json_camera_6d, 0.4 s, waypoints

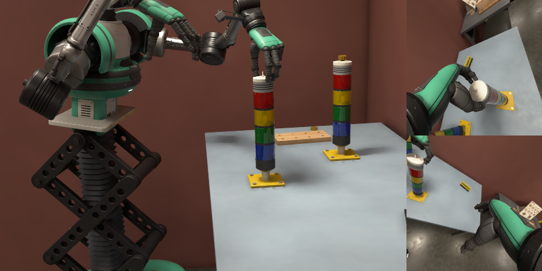R -71 -188 1263, 6 96 27, 97 1 -23, 96, tips 15 -12 123, 21 106 124, 4 106 125, -13 107 122, -28 104 102. L 173 -169 1536, 6 96 26, -47 -21 86, 56, tips 15 -6 124, 24 -77 126, 6 -77 125, -10 -42 56, -22 -42 51. Base. Camera 580, -6 -96 -27
{"right": {"position": [-0.071, -0.188, 1.263], "rotation": [0.223, -0.278, 0.934, 0.973, 0.009, -0.230], "gripper": 0.096, "thumb": [0.015, -0.012, 0.123], "index": [0.021, 0.106, 0.124], "middle": [0.004, 0.106, 0.125], "ring": [-0.013, 0.107, 0.122], "little": [-0.028, 0.104, 0.102]}, "left": {"position": [0.173, -0.169, 1.536], "rotation": [-0.882, 0.171, -0.438, -0.467, -0.209, 0.859], "gripper": 0.056, "thumb": [0.015, -0.006, 0.124], "index": [0.024, -0.077, 0.126], "middle": [0.006, -0.077, 0.125], "ring": [-0.010, -0.042, 0.056], "little": [-0.022, -0.042, 0.051]}, "base": [0.000, 0.000, 0.000]}

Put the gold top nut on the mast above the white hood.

{"right": {"position": [-0.072, -0.188, 1.263], "rotation": [0.224, -0.273, 0.935, 0.973, 0.010, -0.231], "gripper": 0.096, "thumb": [0.015, -0.012, 0.123], "index": [0.021, 0.106, 0.124], "middle": [0.004, 0.106, 0.125], "ring": [-0.013, 0.107, 0.122], "little": [-0.028, 0.104, 0.102]}, "left": {"position": [0.172, -0.178, 1.534], "rotation": [-0.885, 0.168, -0.434, -0.463, -0.217, 0.859], "gripper": 0.072, "thumb": [0.015, -0.002, 0.124], "index": [0.024, -0.088, 0.126], "middle": [0.006, -0.088, 0.125], "ring": [-0.010, -0.040, 0.063], "little": [-0.021, -0.039, 0.057]}, "base": [0.000, 0.000, 0.000]}
